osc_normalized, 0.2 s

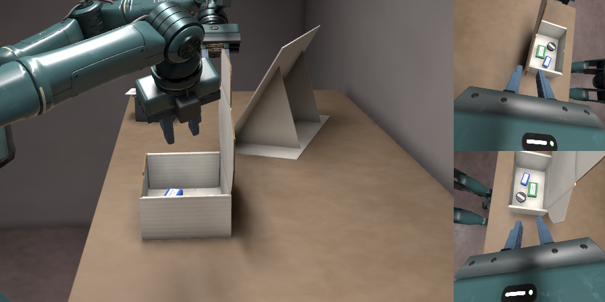R 469 -201 220, 4 60 -80, 93 26 24, 30. L 551 189 223, 3 -71 -71, -100 -3 0, 30. Base. Camera 458 -1160 500, 8 95 -31, 100 -8 0

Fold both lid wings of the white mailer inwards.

[0.301, 0.030, 0.009, 0.143, 0.248, -0.258, 0.46, 0.000, 0.000, 0.000, 0.000, 0.000, 0.000, 0.46, 0.000, 0.000, 0.000]
